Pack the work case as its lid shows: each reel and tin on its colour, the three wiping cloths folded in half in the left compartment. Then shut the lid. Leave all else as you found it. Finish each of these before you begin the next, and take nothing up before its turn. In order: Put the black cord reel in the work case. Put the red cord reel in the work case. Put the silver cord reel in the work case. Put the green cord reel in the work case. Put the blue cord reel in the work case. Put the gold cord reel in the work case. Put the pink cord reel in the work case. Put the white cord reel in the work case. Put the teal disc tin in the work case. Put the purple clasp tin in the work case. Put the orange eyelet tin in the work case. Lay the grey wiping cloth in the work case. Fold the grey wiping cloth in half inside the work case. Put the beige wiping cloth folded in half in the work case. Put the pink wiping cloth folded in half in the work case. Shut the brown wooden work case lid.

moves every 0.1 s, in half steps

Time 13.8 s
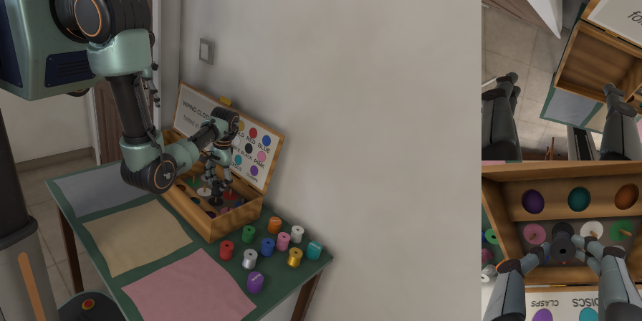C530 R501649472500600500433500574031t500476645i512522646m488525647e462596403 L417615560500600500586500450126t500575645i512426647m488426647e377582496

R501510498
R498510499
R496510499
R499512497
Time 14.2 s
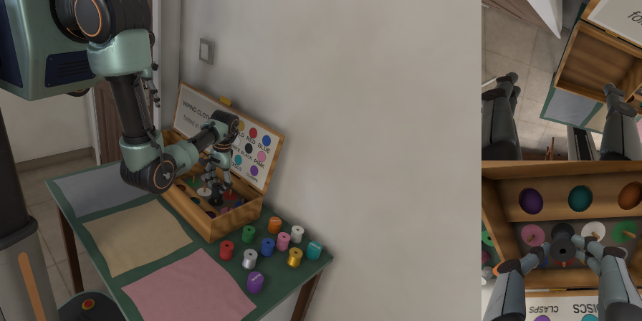C530 R501652472500600500433500574031t500476645i512522646m488525647e461596403 L417615560500600500586500450126t500575645i512426647m488426647e377582496

R499514497
R499518497
R499520497
R499518497
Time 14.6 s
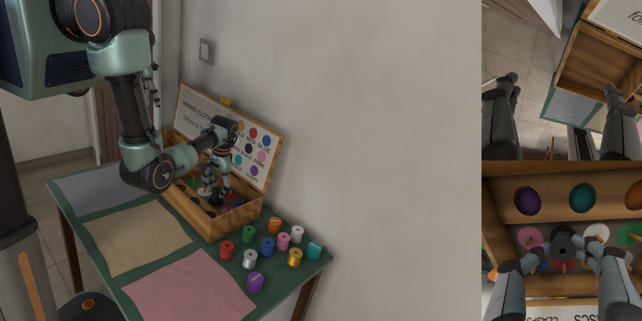C530 R501656472500600500433500574031t500476645i512523646m488525647e461596403 L417615560500600500586500450126t500575645i512426647m488426647e377582496

R498514499
R499508497
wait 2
Rt500507498i500495499m500492498
Rt500502499i500498499m500497499
Rt500499500i500501500m500501500
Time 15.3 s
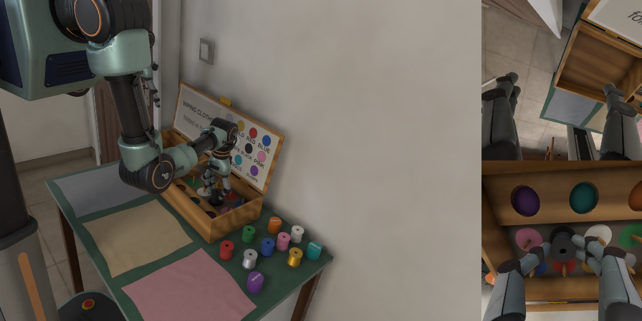C530 R501658472500600500433500574032t500476645i512523646m488526647e461597403 L417615560500600500586500450126t500575645i512426647m488426647e377582496

Rt500498500i500502500m500502500
Rt500497500i500503500m500503500
Rt500496500i500504500m500504500
Rt500494500i500507500m500506500
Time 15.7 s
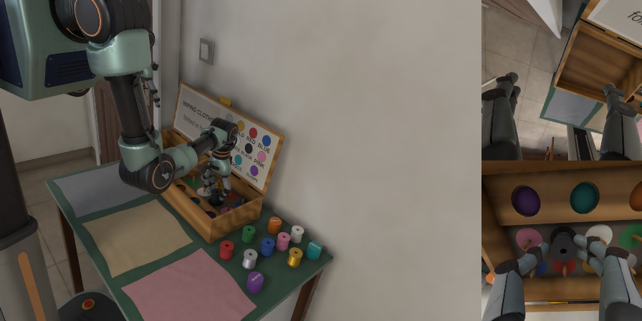C530 R501658472500600500433500574040t500472645i512527646m488530647e461597403 L417615560500600500586500450126t500575645i512426647m488426647e377582496

Rt500495500m500503500
hold
Rt500498500
hold
hold
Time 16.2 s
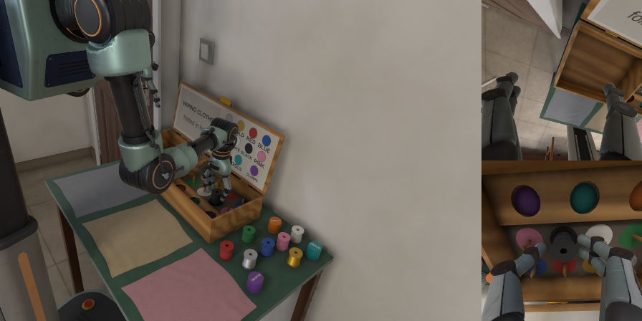C530 R501658472500600500433500574048t500467645i512532646m488532647e461597403 L417615560500600500586500450126t500575645i512426647m488426647e377582496

R498488499t500497500i500503500m500503500
R498474499
R500460496
R501450485500498500500
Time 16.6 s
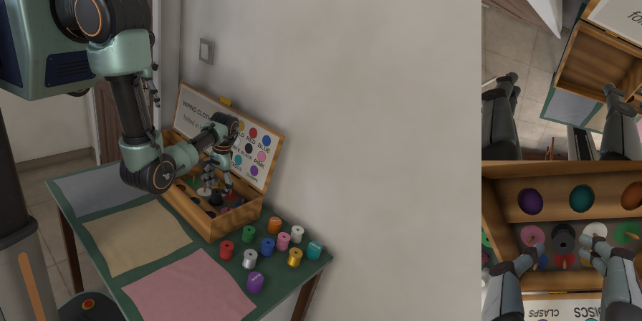C530 R501652472500600500433500574053t500465645i512534646m488535647e461596403 L417615560500600500586500450126t500575645i512426647m488426647e377582496

R509454459500492500500t500499500
R515464431500484500500
R518478417500476500500
R518488417500474500500
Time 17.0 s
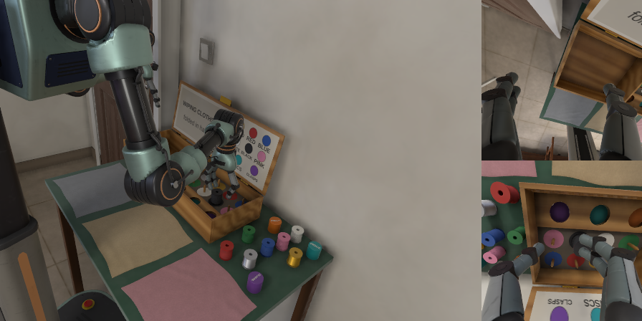C530 R504645460501600500425500566054t500464645i512534646m488535647e468594388 L417615560500600500586500450126t500575645i512426647m488426647e377582496

R519494411500470500500
R520500407500468500500
R520502407499468502500
R520504407499468502500
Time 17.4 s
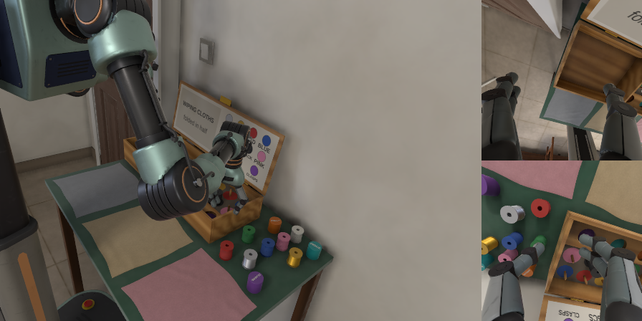C530 R510645437500600500410500544054t500464645i512534646m488535647e482580365 L417615560500600500586500450126t500575645i512426647m488426647e377582496

R518508419500468500500
R513516432500472500500
R508532450500482500500
R508550462500492500500
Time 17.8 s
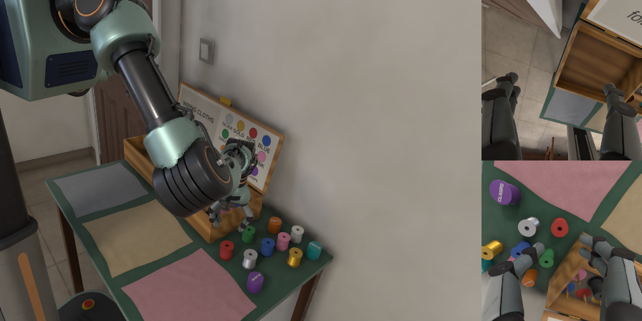C530 R513651424500600500404500528054t500464645i512534646m488535647e491565353 L417615560500600500586500450126t500575645i512426647m488426647e377582496

R501558479500498500500
R499556491
R499552497
R498548499
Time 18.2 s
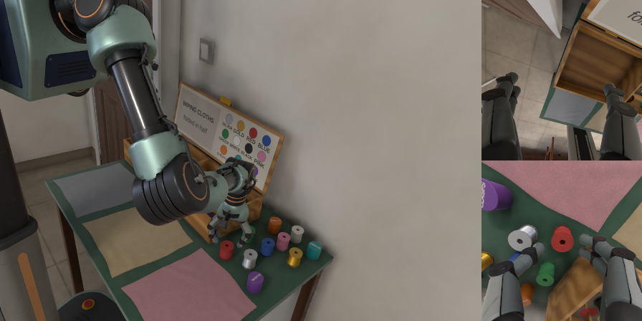C530 R513662422500600500404500528054t500464645i512534646m488535647e483573355 L417615560500600500586500450126t500575645i512426647m488426647e377582496

R498536499
R498524499
R496512499
hold
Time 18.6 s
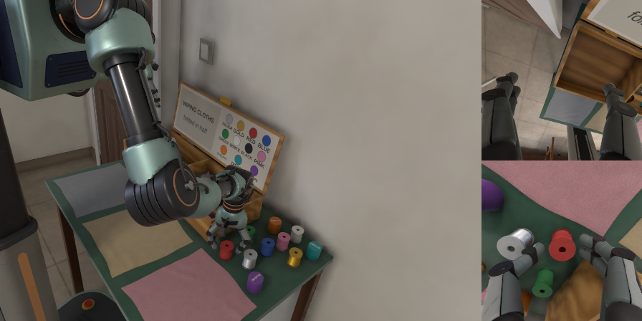C530 R513669422500600500404500528054t500464645i512534646m488535647e479578358 L417615560500600500586500450126t500575645i512426647m488426647e377582496

hold
Rt500504500i500496500m500496500
Rt500505500m500495500
Ri500495500m500495500
Rt500505500i500496500m500495500
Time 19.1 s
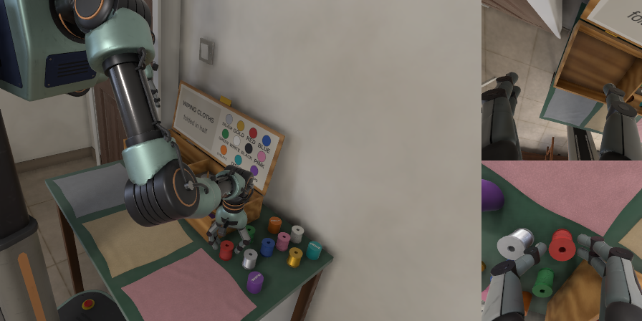C530 R513669422500600500404500528046t500468645i512531646m488531647e479578358 L417615560500600500586500450126t500575645i512426647m488426647e377582496

Rt500505500i500496500m500495500
Rt500505500i500496500m500494500
Rt500505500i500496500m500494500
Rt500505500i500496500m500495500
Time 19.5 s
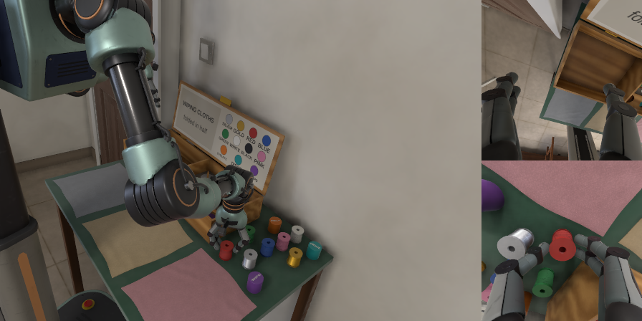C530 R513669422500600500404500528037t500473645i512527646m488526647e479578358 L417615560500600500586500450126t500575645i512426647m488426647e377582496

Rt500499500i500496501m500499500
Rt500499500i500496501
Rt500504499i500499500m500496499
Rt500510497i500497498m500493498
Rt500512497i500495498m500491498
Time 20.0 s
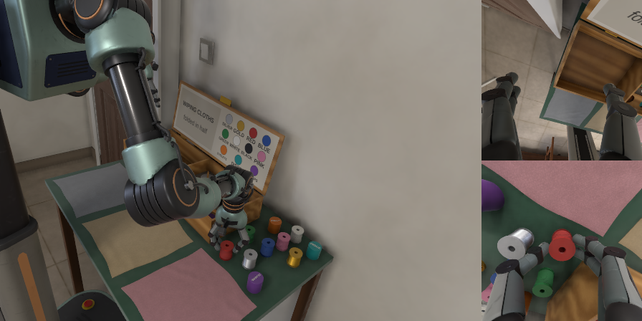C530 R513669422500600500404500528034t500474645i512525647m488525647e479578358 L417615560500600500586500450126t500575645i512426647m488426647e377582496

Rt500509498i500496498m500493498
Ri500495499m500492498
hold
hold
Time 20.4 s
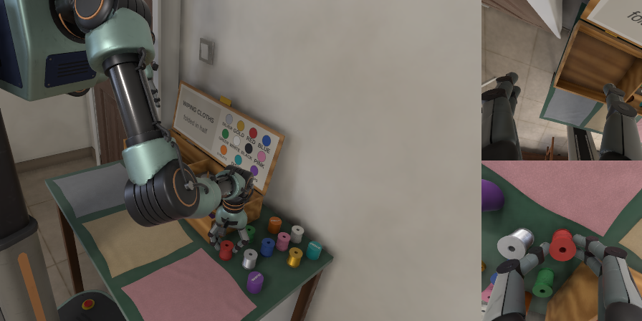C530 R513669422500600500404500528033t500475645i512524646m488525647e479578358 L417615560500600500586500450126t500575645i512426647m488426647e377582496

R498486499
R498472499
R498456499
R498442499
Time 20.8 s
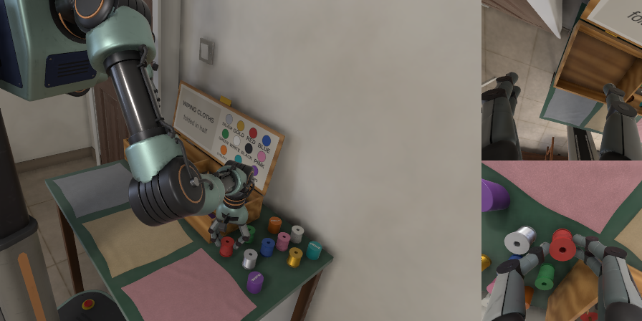C530 R513665422500600500404500528033t500475645i512524646m488525647e482574356 L417615560500600500586500450126t500575645i512426647m488426647e377582496

R499426497
R499416502
R498414516t500509498
R497424535t500510497i500494498m500491497
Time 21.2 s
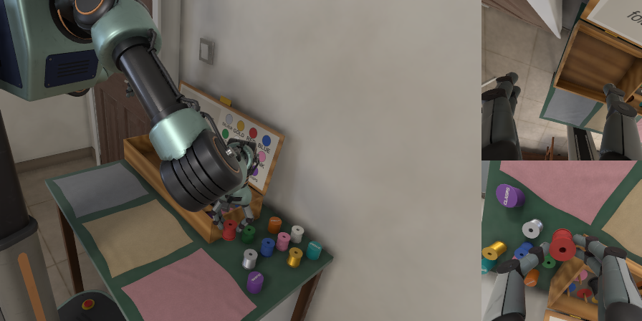C530 R514649423501600500404501528033t500475645i512524646m488525647e496558352 L417615560500600500586500450126t500575645i512426647m488426647e377582496

R499448559500502500500t500511497i500493498m500490497
R499472581500504500500
R498488596
R497496599500504500500
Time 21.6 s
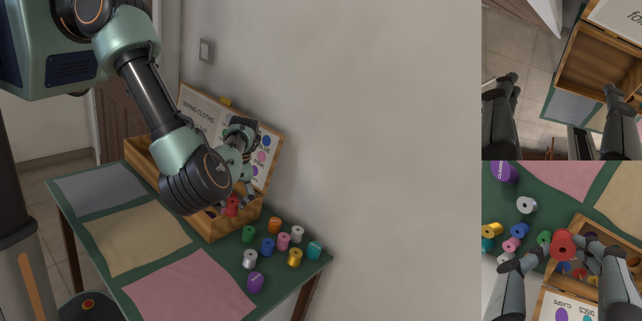C530 R514639440500600500404500530032t500475646i512524646m488524647e490575365 L417615560500600500586500450126t500575645i512426647m488426647e377582496

R497498599
R499498598500504500500
R499496600
R497496599501502498500
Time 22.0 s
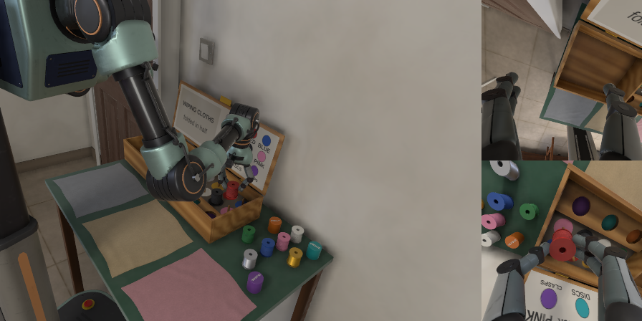C530 R514639462499600500405499532032t500475646i512524646m488524647e478591392 L417615560500600500586500450126t500575645i512426647m488426647e377582496

R498498596501504498500
R499502587
R499514566501502498500
R498530540
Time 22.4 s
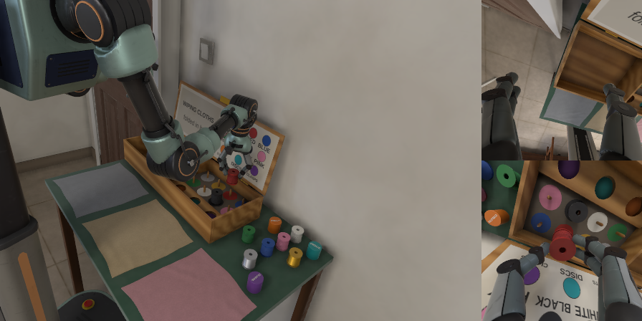C530 R514640480499600500406499534032t500475646i512524646m488524647e473593413 L417615561500600500586500450126t500575645i512426647m488426647e377582496

R499532519
R498524506
R499512497
hold
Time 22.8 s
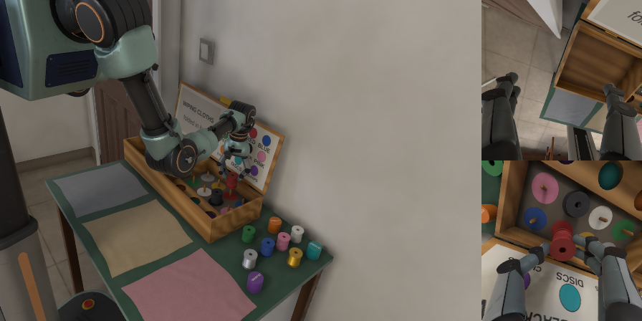C530 R514646484500600500406500534032t500475646i512524646m488524647e472593416 L417615560500600500586500450126t500575645i512426647m488426647e377582496

hold
hold
R499504497
R499510497
R499512497
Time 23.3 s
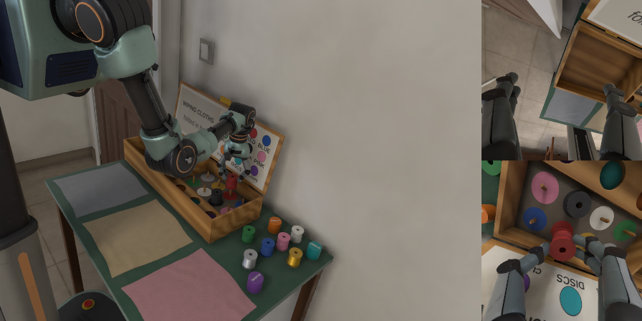C530 R514648484500600500406500534032t500475646i512524646m488524647e472593416 L417615560500600500586500450126t500575645i512426647m488426647e377582496

R498512499
R498512499
R498510499
R498512499
